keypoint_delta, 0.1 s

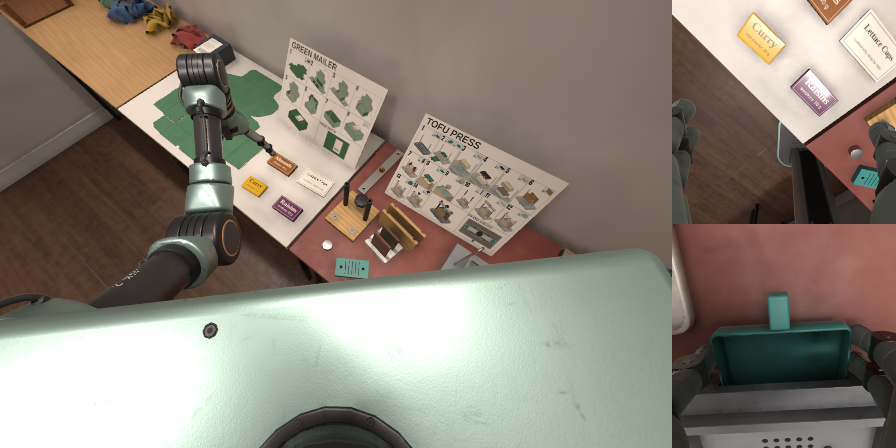R 404 803 61, -1 100 0, -78 -1 63, 96, tips 0 -59 145, 12 55 147, -12 55 147. L -254 567 454, 0 100 0, 99 0 11, 126, tips 0 75 145, 12 -74 147, -12 -74 147. Base. Camera 832, 0 92 39, 100 0 0

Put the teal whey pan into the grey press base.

R501500501488500510511500490t500510500i500492501m500492501 L500500500500500499500500499 B500500500
